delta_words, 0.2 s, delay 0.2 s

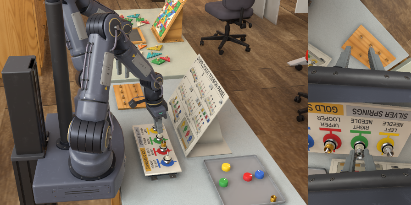R 32 891 1383, 14 99 5, -35 0 94, 18. L -129 798 1697, 0 100 0, -74 0 67, 39. Base. Camera 1839, 1 49 87, 100 -1 0

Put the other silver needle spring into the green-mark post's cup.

R right 1 down 12 tipaway 0 close 8 L right 0 B500500500
